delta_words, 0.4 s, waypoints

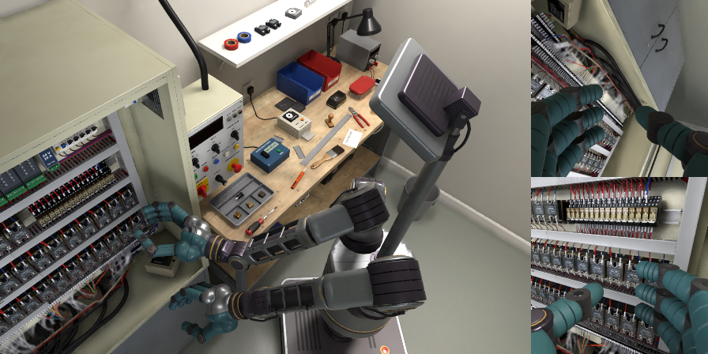R -369 1161 730, -95 -1 32, 32 -5 95, 48, tips 0 -40 232, 37 37 235, 0 37 234, -37 37 235. L -229 1355 496, -77 63 12, 26 48 -84, 48, tips 0 39 232, 37 -37 234, 0 -37 234, -37 -37 234. Camera 1666, 3 77 64, 100 -3 0

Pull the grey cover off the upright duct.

R left 12 up 111 away 75 tipnear 3 cw 25 tipleft 1 close 1t500500500i500500500m500500500r500500500 L left 23 up 8 away 41 tipnear 9 cw 17 tipleft 18 close 1t500500500i500500500m500500500r500500500
